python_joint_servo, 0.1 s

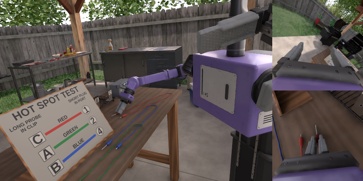R joints 126 120 46 107 82 57 -55, 441 -504 18, 63 28 -73, 41 -91 0, 13. L joints 155 105 78 124 64 78 16, 448 429 472, 97 -12 -21, -3 -93 37, 94. Torso joints 764. Base. Camera 596 587 515, -24 -92 -32, -96 28 -9
right.servo_j([2.207, 2.086, 0.806, 1.872, 1.429, 0.988, -0.966])
right.gripper.move(0.013)
left.servo_j([2.709, 1.838, 1.354, 2.163, 1.113, 1.356, 0.287])
left.gripper.move(0.094)
torso.move(0.764)
base.move(0.000, 0.000, 0.000)

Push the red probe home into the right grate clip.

right.servo_j([2.210, 2.081, 0.797, 1.863, 1.434, 0.986, -0.975])
right.gripper.move(0.000)
left.servo_j([2.709, 1.834, 1.353, 2.162, 1.112, 1.355, 0.291])
